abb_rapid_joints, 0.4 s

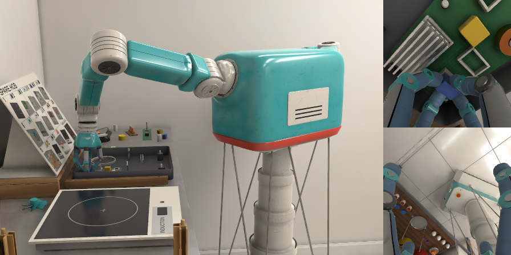R joints 72 77 -68 121 -87 84 81, 391 -302 927, -1 1 -100, -93 37 1, 126, tips 0 -73 123, 72 0 123, 0 72 123, -72 0 123. L joints 42 110 -74 112 -87 56 -103, 282 576 839, -4 8 -100, -47 -88 -5, 10, tips 0 13 122, 16 0 122, 0 -11 122, -18 0 123. Torso joints 416. Base. Camera -975 1045 1296, 80 -56 -24, -58 -82 0
T_ROB_R: MoveAbsJ [71.8,76.9,-68.3,121.2,-87.3,83.8,81.3], vmax, fine, tool0;
T_ROB_R: g_MoveTo 126.1;
T_ROB_R: Set_thumb [0.0,-72.6,123.2];
T_ROB_R: Set_index [72.4,0.0,123.3];
T_ROB_R: Set_middle [0.0,72.4,123.3];
T_ROB_R: Set_ring [-72.4,0.0,123.3];
T_ROB_L: MoveAbsJ [42.1,109.8,-74.4,112.2,-86.9,55.7,-102.7], vmax, fine, tool0;
T_ROB_L: g_MoveTo 10.4;
T_ROB_L: Set_thumb [0.0,12.6,122.3];
T_ROB_L: Set_index [16.0,0.0,122.3];
T_ROB_L: Set_middle [0.0,-11.2,122.1];
T_ROB_L: Set_ring [-17.6,0.0,122.5];
Set_torso [415.5];
Set_base [0.0,0.0,0.0];

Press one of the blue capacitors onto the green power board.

T_ROB_R: MoveAbsJ [71.8,76.8,-68.3,121.1,-87.3,83.8,81.4], vmax, fine, tool0;
T_ROB_L: MoveAbsJ [41.8,108.7,-74.5,111.6,-87.7,55.9,-102.1], vmax, fine, tool0;
T_ROB_L: g_MoveTo 0.0;
T_ROB_L: Set_thumb [0.0,-1.5,114.3];
T_ROB_L: Set_index [-5.1,0.0,110.0];
T_ROB_L: Set_middle [2.0,9.0,109.1];
T_ROB_L: Set_ring [3.4,0.0,111.1];
Set_base [-0.2,0.0,0.0];
